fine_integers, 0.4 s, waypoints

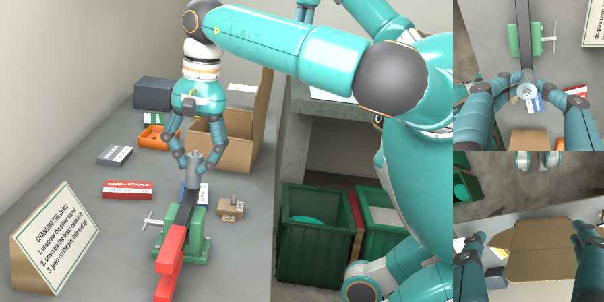R 364 -75 279, 0 0 -100, 0 100 0, 126, tips 0 -75 146, 12 74 147, -12 74 147. L 476 409 136, 0 0 -100, 100 2 0, 15, tips 0 17 144, 12 -15 146, -12 -17 146. Base. Camera 261 1222 480, 18 -92 -35, -97 -23 10
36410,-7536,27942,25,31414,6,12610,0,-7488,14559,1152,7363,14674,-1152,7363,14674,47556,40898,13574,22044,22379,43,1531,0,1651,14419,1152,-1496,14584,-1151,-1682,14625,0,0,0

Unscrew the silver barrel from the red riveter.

36425,-7580,27930,25,31415,13,12610,0,-7487,14560,1151,7360,14675,-1152,7360,14675,47614,40808,13672,17087,26293,-1,41,0,-1158,12845,1151,837,13498,-1152,906,13415,5,0,-1
